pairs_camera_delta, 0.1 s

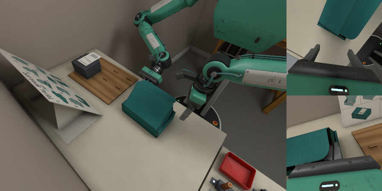R -24 -24 719, -63 76 -15, -73 -52 45, 2. L 168 53 585, -25 66 71, 36 -61 70, 87. Base. Camera 626, 6 -64 -77

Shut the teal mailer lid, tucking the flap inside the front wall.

R: position x=-1 y=+1 z=+1 rotation rx=+0.3 ry=+0.4 rz=-0.2 grip=-2 | L: position x=-30 y=-17 z=+6 rotation rx=+3.5 ry=+18.3 rz=+4.9 | base forward=+0 left=+0 turn_left=+0.0
